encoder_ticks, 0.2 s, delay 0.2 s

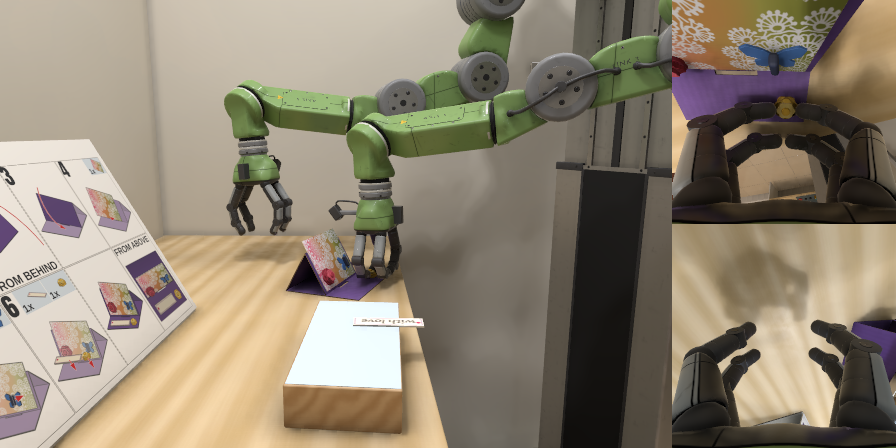R joints 19 7 54 36 137 127 -16, 535 -342 79, -6 6 -100, -67 73 8, 60, tips 18 -38 146, 18 38 147, -18 38 147, -18 -38 147. L joints -47 -6 70 19 32 -103 122, 377 -122 6, -3 4 -100, -74 -67 0, 18, tips 18 18 130, 18 -16 130, -18 -9 127, -18 9 127. Torso joints 757. Base. Camera 807 667 274, -39 -90 -18, -92 40 -1
2261,2132,2665,2452,3612,3489,1868,60,18,-38,146,18,38,147,-18,38,147,-18,-38,147,1511,1977,2841,2266,2414,875,3435,18,18,18,130,18,-16,130,-18,-9,127,-18,9,127,757,0,0,2048

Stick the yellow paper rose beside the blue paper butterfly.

2262,2134,2664,2451,3612,3488,1868,60,18,-39,146,18,38,147,-18,39,147,-18,-38,147,1513,1985,2821,2265,2405,894,3424,4,18,13,128,18,-7,125,-18,-9,127,-18,9,127,757,0,0,2048
